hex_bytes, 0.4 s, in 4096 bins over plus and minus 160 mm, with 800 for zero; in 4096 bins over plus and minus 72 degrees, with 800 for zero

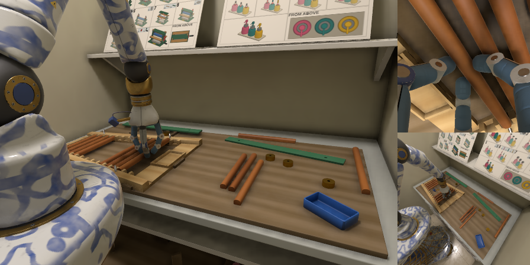R -175 307 743, 0 100 0, -6 0 100, 20, tips 0 -19 146, 18 9 146, -14 7 146. Base. Camera 1147, -2 32 95, 100 5 0

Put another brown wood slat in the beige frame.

7F6802803800800800CA78007C181184883F8197AC82680B800800800
